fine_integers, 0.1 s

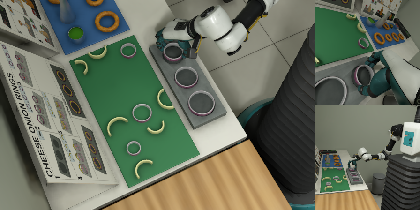R 324 -430 851, 0 0 -100, 38 -93 0, 56, tips 15 12 124, 24 82 125, 6 83 125, -10 42 56, -22 41 51. Base. Camera 863 93 2065, -28 -31 -91, -75 66 1
32378,-43009,85103,-30827,-6048,-48,5580,1495,1183,12440,2373,8221,12522,637,8304,12531,-1025,4203,5634,-2173,4144,5147,0,0,0

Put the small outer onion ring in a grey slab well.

32386,-43028,84477,-30822,-6058,-38,4081,1529,2289,12357,2340,7734,12500,638,7671,12451,-1046,4224,5614,-2103,4058,5219,5,8,1
